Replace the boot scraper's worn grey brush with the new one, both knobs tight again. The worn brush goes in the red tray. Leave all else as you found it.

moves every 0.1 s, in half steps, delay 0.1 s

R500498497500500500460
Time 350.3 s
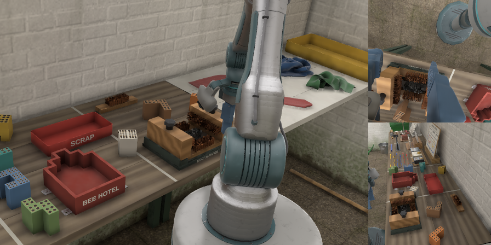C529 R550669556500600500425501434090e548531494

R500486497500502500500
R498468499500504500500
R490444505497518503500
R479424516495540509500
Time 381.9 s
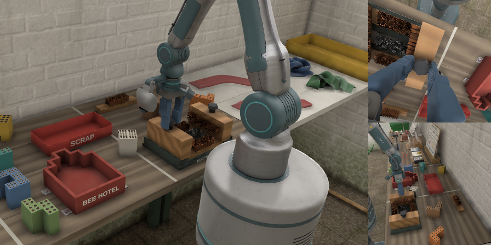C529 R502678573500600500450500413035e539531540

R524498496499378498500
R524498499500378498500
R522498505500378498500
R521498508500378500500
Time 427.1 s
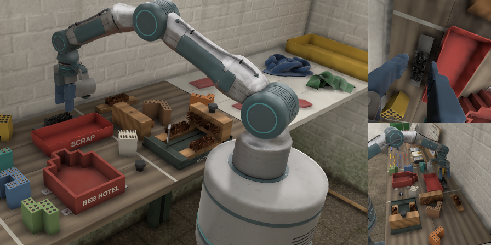C529 R415690609500600500570500428048e489586562

hold
hold
hold
R504508501
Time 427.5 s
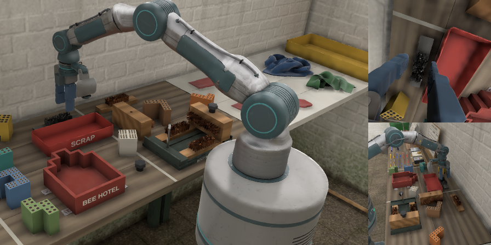C529 R415691609500600500570500428048e489586563

R506524503
R504542504500498500500
R503552503
R504554501
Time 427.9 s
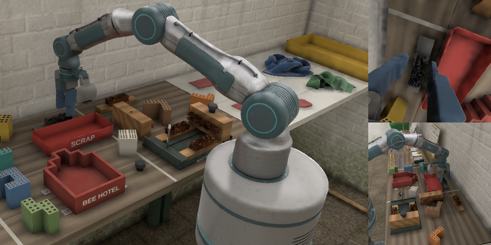C529 R415697610500600500570500429048e488589563

R501544501
R501528501
R500512503
R500502503
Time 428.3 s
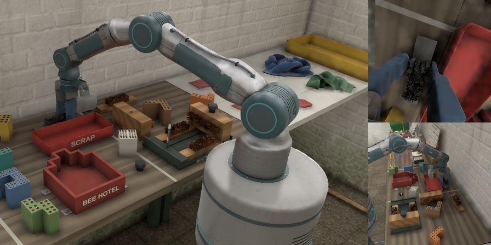C529 R415706610500600500571500429048e487596565

hold
hold
R503496500500500500480
hold
hold
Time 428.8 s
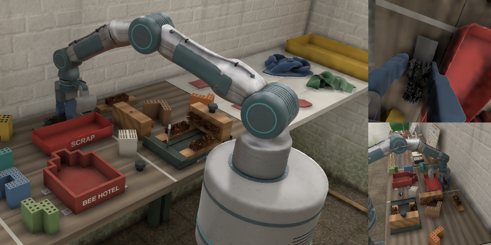C529 R415707611500600500571500429048e486597565

hold
R501496499
R503482497
R504462499
